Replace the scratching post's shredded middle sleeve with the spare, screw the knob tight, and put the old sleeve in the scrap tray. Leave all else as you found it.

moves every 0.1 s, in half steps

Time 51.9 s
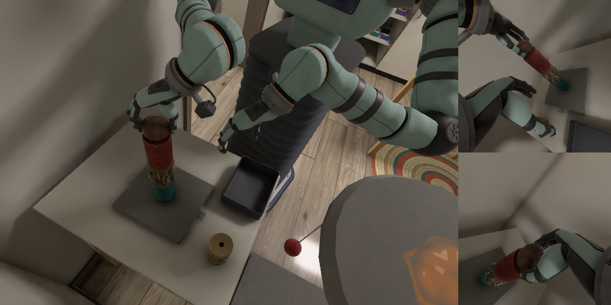C552 R478590329500600499400500504043t512512604i518568605m503568605e489557404 L522599334500600500589500546070t513502605i518419605m504420605e613571328

R499496504501396499500t503517497i499487498m500493499
R500494503501396499500t502512498i499490499m500495499
R501494504500398497500t501509499i499493500m500496500
R501494504500398497500t500506500i500494500m501497500
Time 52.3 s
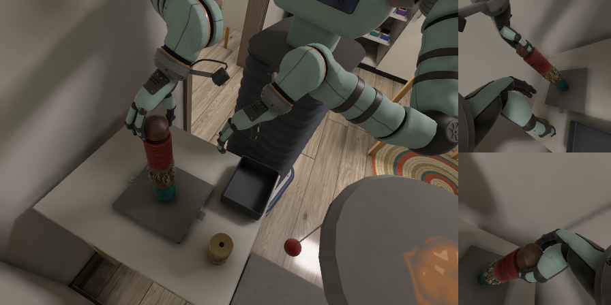C552 R478590330500600501433500426044t514512604i517569605m503568605e473556418 L521599334500600500589500546070t513502605i518419605m504420605e613571328

R501492504499398499500
R501492504499398499500t500509499i500489499m501494499
R500492503499398499500t501515497i499485498m500492498
R500492503499398499500t502521496i499481497m500489498
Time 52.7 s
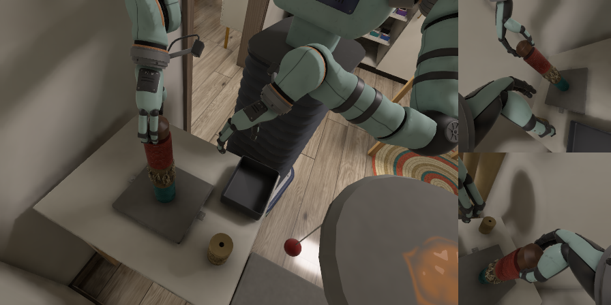C552 R478590330499600501504501400045t512512605i518570606m503569606e466554425 L521599334500600500589500546070t513502605i518419605m504420605e613571328

R500492503500398497500t503520496
R500492503500398497500t503518497i500483498m501490498
R501492501500398497500t503517497i500485498m501491498
R501492501499400499500t503515497i500486498m501492498
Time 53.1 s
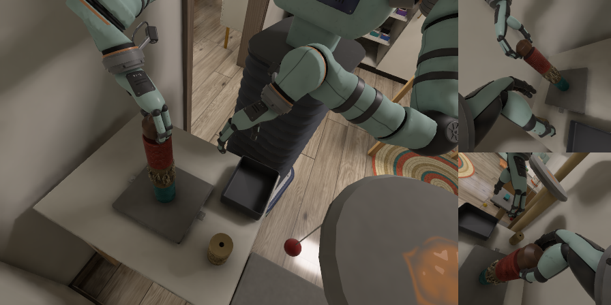C552 R478589330500600501573501432044t512512605i518569606m503568605e472549415 L521599334500600500589500546070t513502605i518419605m504420605e613571328

R503492503499430499500t502514498i499488499m501493499
R504494504500470500500t502513498i499489499m501494499
R503494506
Rm500495499
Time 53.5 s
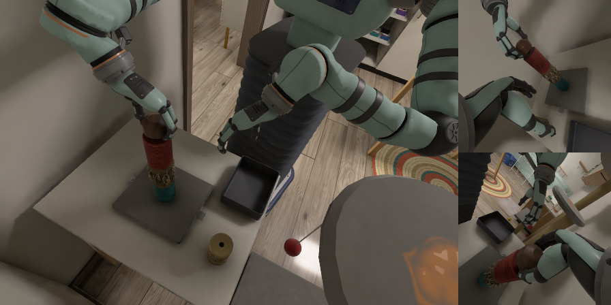C552 R478589329500600500591500458045t513510604i518568606m503567605e479543406 L521599334500600500589500546070t513502605i518419605m504420605e613571328

hold
R501490504
R503484506
R502472507
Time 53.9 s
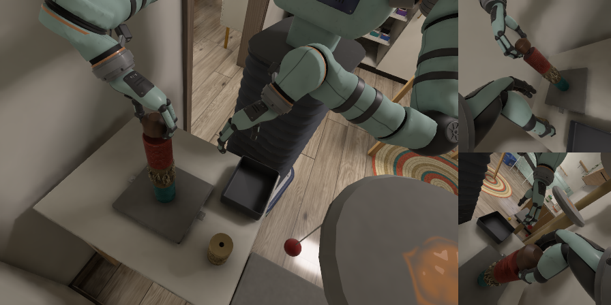C552 R478588329500600500591500458045t513510604i517568606m503567605e478543406 L521599334500600500589500546070t513502605i518419605m504420605e613571328

R497462506500502500500
R487458507500504500500 L490492502500496500500
R472462515500508500500 L476486499500490500500
R452468521500514500500 L453476497500482500500
